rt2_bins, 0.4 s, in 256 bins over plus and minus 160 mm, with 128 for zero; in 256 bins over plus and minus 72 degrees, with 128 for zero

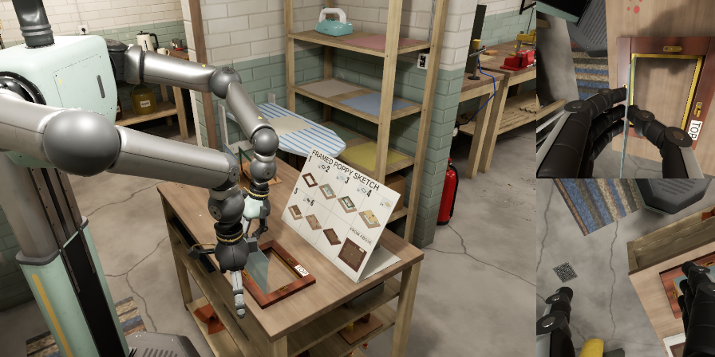R 525 -196 200, -1 0 -100, -36 93 1, 126, tips 0 -75 145, 23 74 147, 0 74 147, -23 74 147. L 498 68 136, -21 -16 -96, 77 58 -26, 0, tips 0 9 144, 23 -5 146, 0 -5 146, -23 -5 147. Base. Camera 751 -869 878, -17 86 -48, 99 16 -5

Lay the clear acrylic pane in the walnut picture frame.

0 128 128 128 128 128 128 0 128 128 128 128 128 128 128 128 128 128 128 128 123 125 128 128 128 132 255 128 128 128 128 128 128 128 128 128 128 128 128 128 128 128
